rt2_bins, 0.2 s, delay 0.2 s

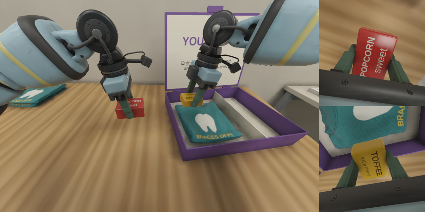R 578 -97 146, -2 17 -98, -98 -18 -1, 52. L 514 114 143, 2 -13 -99, -98 -19 1, 57. Base. Head 3 38. Camera 246 5 366, 79 4 -62, 5 -100 0

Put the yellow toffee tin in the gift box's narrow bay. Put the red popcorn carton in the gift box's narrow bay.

0 128 128 128 128 128 128 138 128 128 128 128 128 128 128 130 102 128 128 128
